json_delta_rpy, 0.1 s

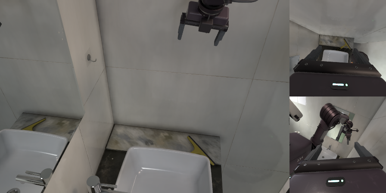R 316 30 771, -35 93 -9, 84 35 42, 110. L 344 513 621, 38 14 -91, 4 -99 -13, 105. Camera -381 542 988, 74 15 -65, 18 -98 -2

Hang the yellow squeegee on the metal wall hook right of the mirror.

{"right": {"position": {"x": 0.3, "y": 0.5, "z": -0.1}}, "left": {"position": {"x": 0.2, "y": 1.0, "z": -21.3}, "rotation": {"roll": -3.0, "pitch": 0.4, "yaw": 6.0}, "grip": 0.92}}
